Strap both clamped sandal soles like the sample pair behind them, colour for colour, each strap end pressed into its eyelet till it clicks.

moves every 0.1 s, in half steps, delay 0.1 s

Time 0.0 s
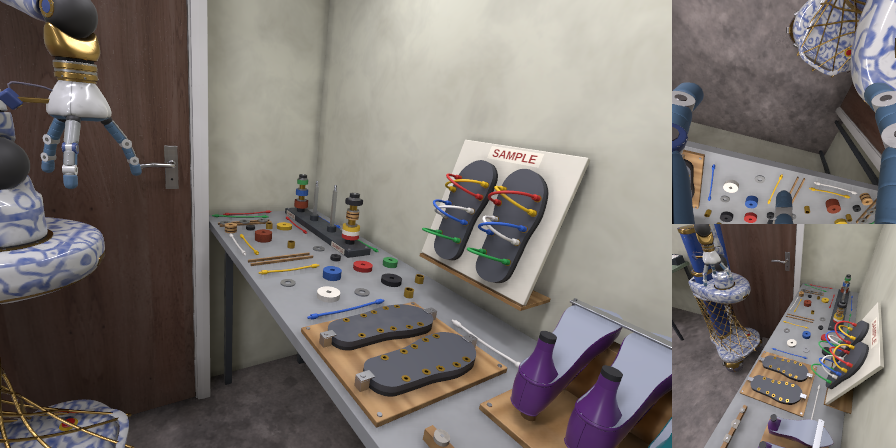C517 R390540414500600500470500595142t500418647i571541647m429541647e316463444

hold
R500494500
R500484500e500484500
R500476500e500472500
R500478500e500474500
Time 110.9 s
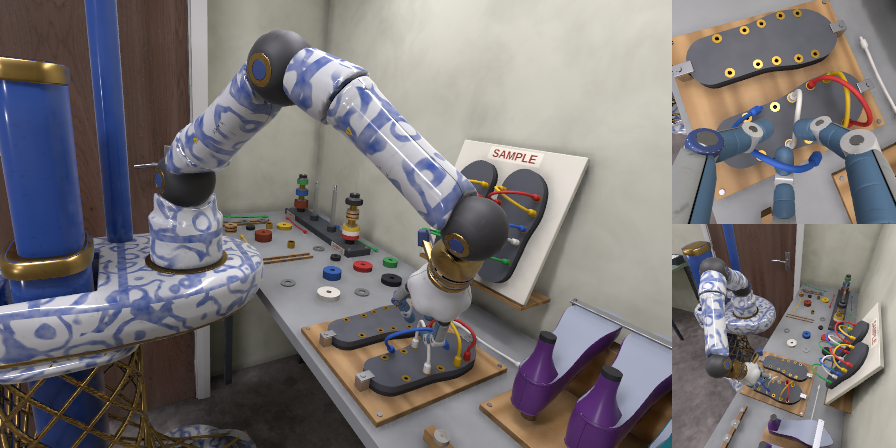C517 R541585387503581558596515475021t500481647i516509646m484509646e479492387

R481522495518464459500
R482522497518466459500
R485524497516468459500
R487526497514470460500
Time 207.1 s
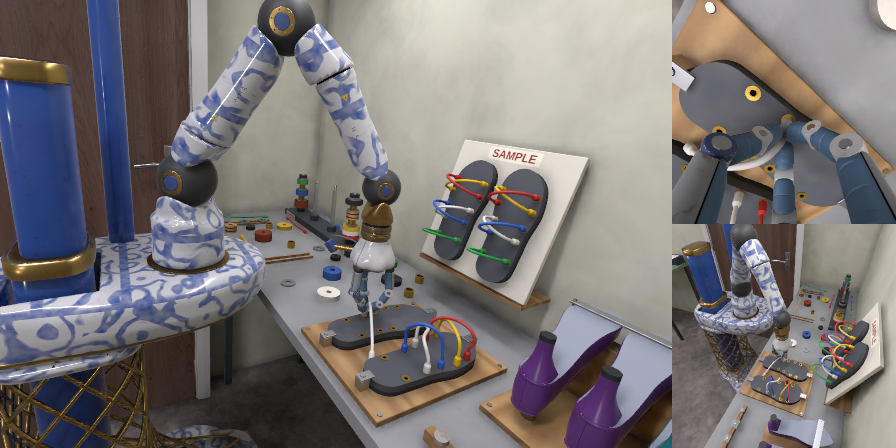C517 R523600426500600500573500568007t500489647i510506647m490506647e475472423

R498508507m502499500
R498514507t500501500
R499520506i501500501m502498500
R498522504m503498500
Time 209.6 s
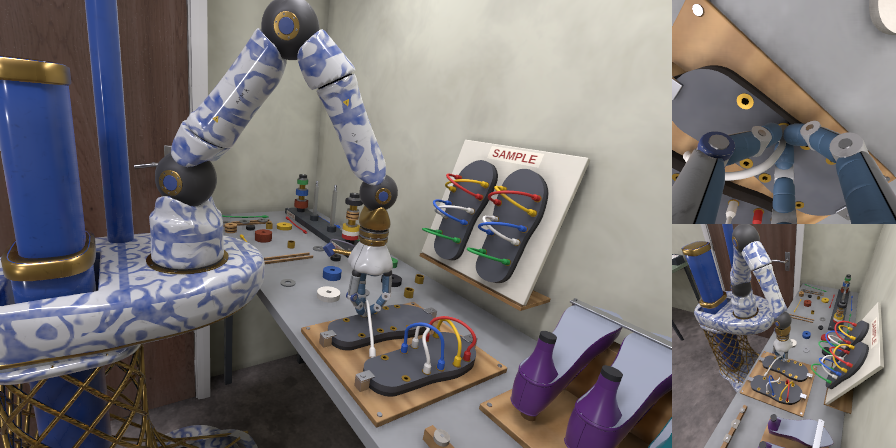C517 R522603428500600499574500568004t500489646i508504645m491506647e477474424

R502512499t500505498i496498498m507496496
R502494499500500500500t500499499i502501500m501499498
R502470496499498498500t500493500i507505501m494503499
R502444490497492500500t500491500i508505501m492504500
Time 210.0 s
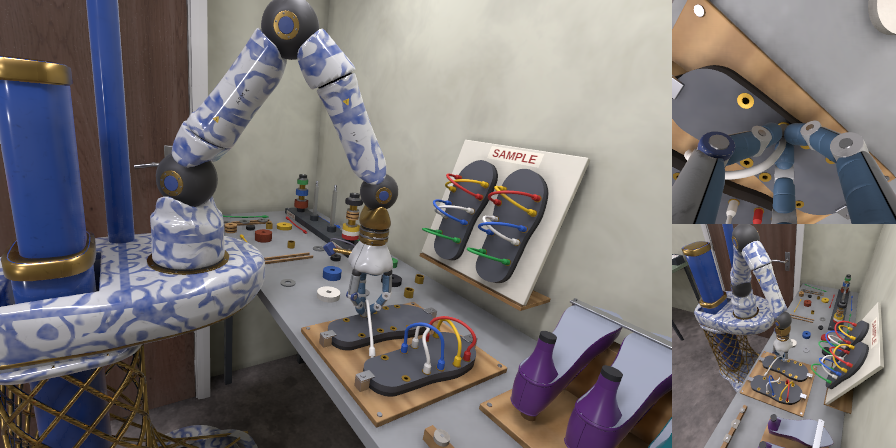C517 R522603428500600499574500568005t500489646i509505645m491506646e476473424

R504436479490476500500i508505501
R507444468484460500500i504502501
R508460462480450501500
R507476461478446502500
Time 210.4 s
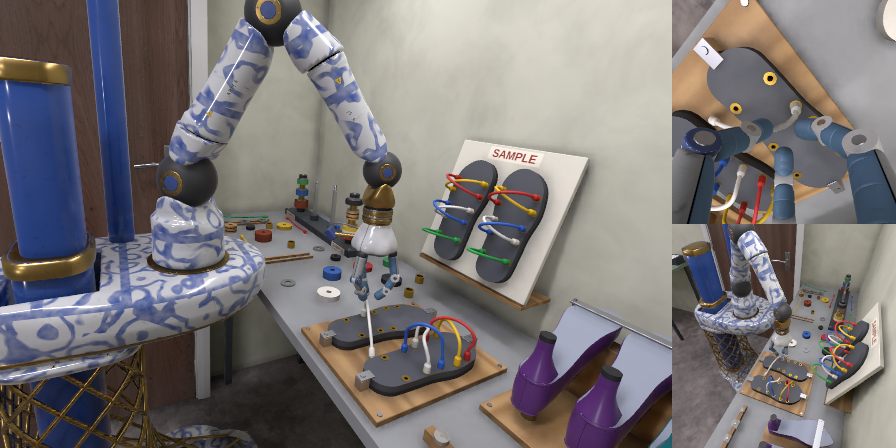C517 R523591424501600493562504579023t500480646i517510646m484509646e468468424

R508488462477446503500
R508492462477448506500
R508496462475448507500
R508498460476450509500
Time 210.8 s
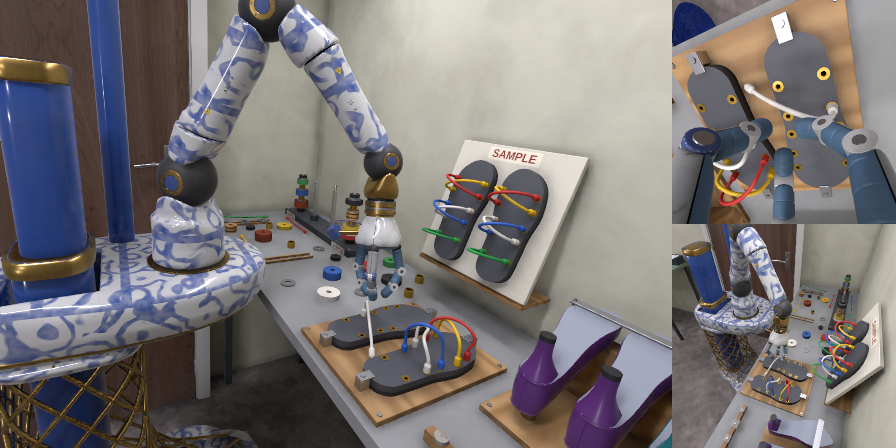C517 R525587415504598479528519594024t500480646i517510647m483510646e466467425

R508504460478452511500
R508510460479458509500
R507520468484468508500
R504526479488478507500
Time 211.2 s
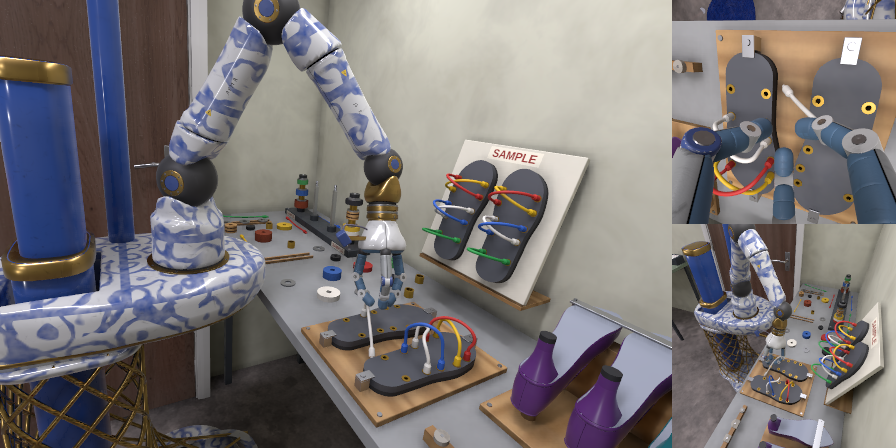C517 R527588406507594466493534594024t500480646i517510647m483510646e468468426

R501520489
R500508497497496500500
hold
hold
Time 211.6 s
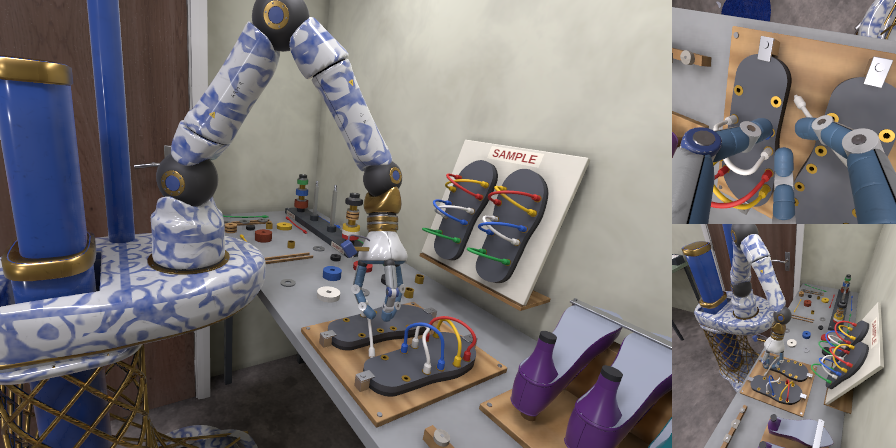C517 R527591403507592462482539590024t500480646i517510647m483510646e472470426

R494490499503500503500t500502500i498499500m501499500
R488486502505498506500t500502499i496498498m504498498
R485506504508498509500t500509496i488493494m512493494
R487532503508498509500t500501500i498499499m502499499
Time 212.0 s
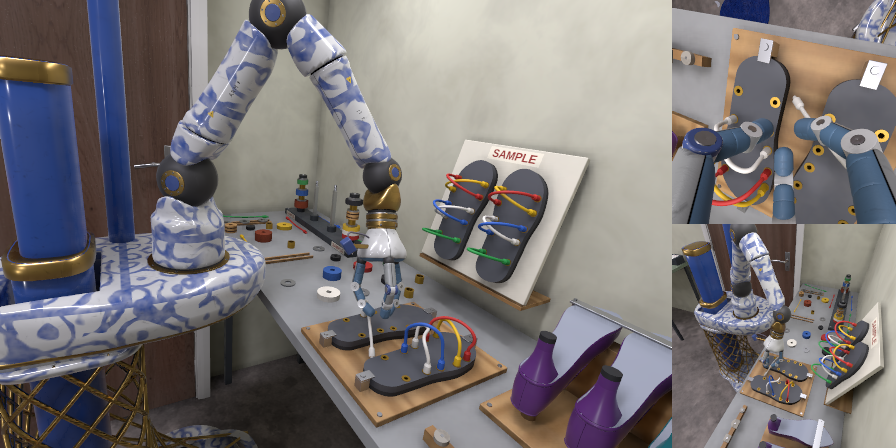C517 R526590404506593463481537591021t500481646i516509646m484509646e470469425

R491542502505498506500t500505498i493496497m507496497
R496538501503498503500t500496503i506503504m494503504
R498522501t500497502i505503503m495503503
R500508500
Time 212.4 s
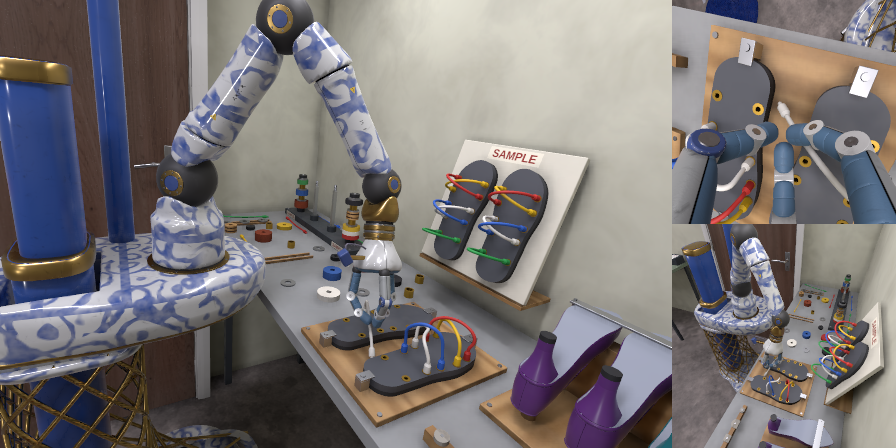C517 R524597404502594467478533592009t500485644i510506644m490505644e475472423

hold
hold
R500512497
R502526493
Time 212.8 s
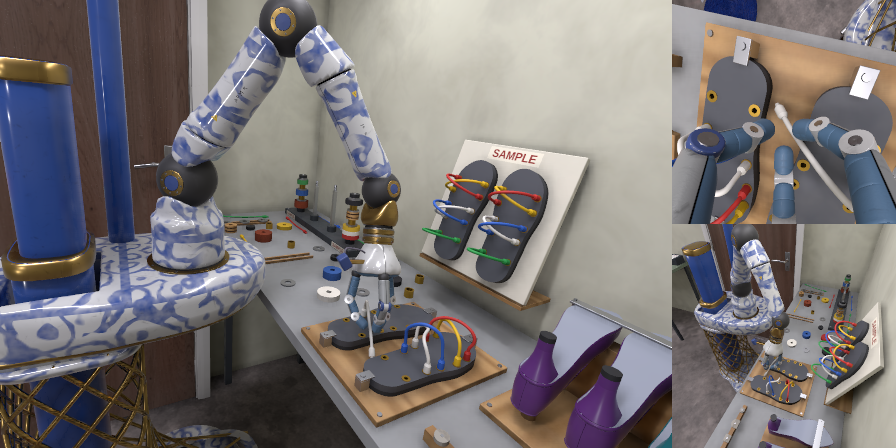C517 R524598404502594467478533592019t500482647i515509646m485509646e475473423

R502532490
R502532490500498500500
R500530490
R499526493
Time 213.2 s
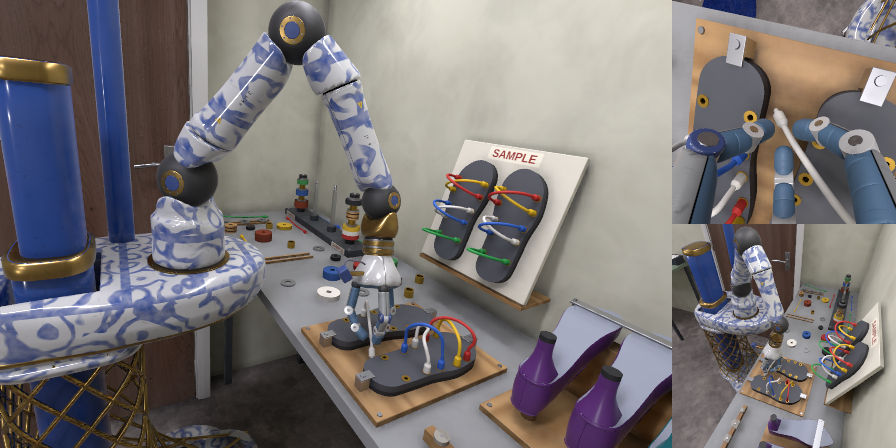C517 R524604403502594467477533592019t500482647i515509647m485509646e480476423

R499514496
hold
hold
Rt500505500i496498500m504498500
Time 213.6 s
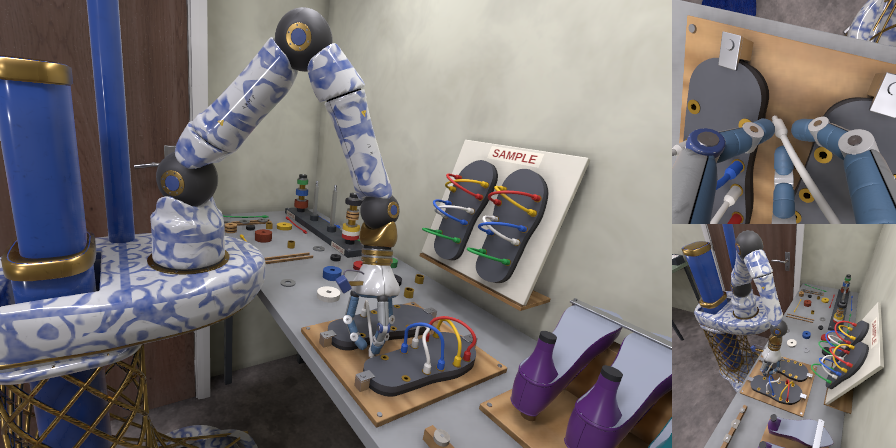C517 R524607401502594467477533592019t500482647i514508646m485509646e482478423

hold
Rt500505500m504498500
Rt500505500i496498500m504498500
Rt500505500i496498500m504498500
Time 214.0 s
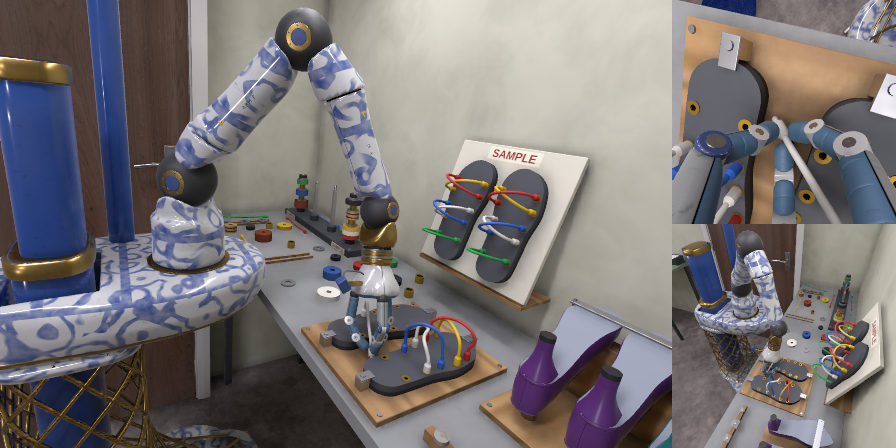C517 R524607401502594467477533592010t500487647i511506646m489507647e482478423

Rt500505500i496498500m504497500
Rt500500499i495497500m505497500
Ri494497499m506496499
Rt500502499i497498499m503498499
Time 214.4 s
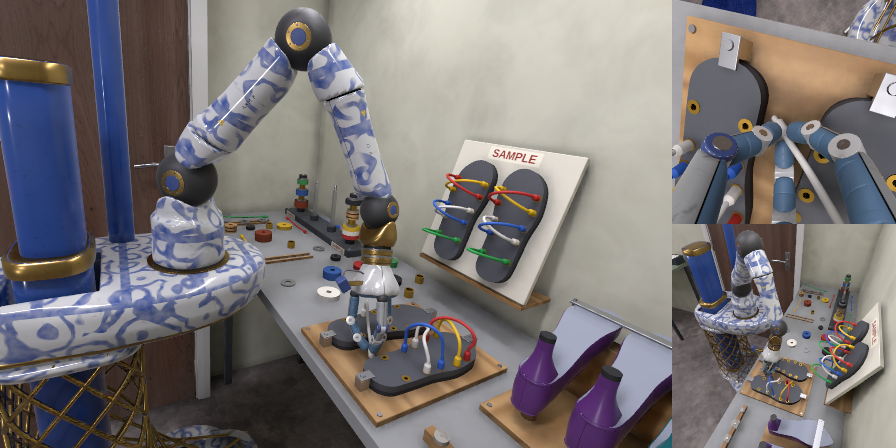C517 R524607402502594467477533592007t500488647i510505648m490506648e482477423

Rt500509497i491495494m510495494
hold
hold
Ri491496495
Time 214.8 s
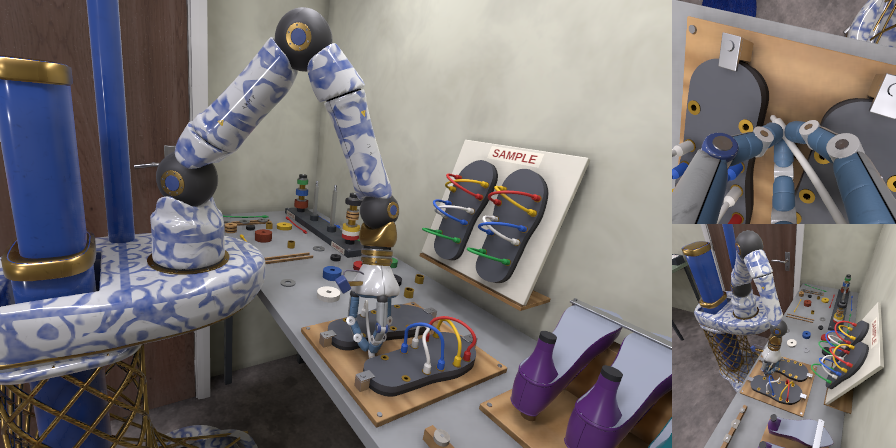C517 R524607401502594467477533592004t500490647i509504647m491505648e482478423

R501500502
hold
hold
R500484500
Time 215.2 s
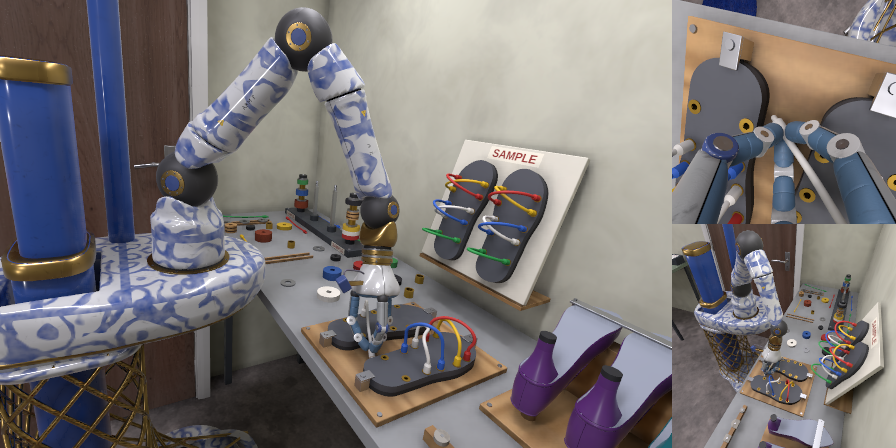C517 R524607401502594467477533592004t500491647i509504647m491505648e482478423

R503458503
R508438509507492505500
R516432520516480510500
R524444529521472514500
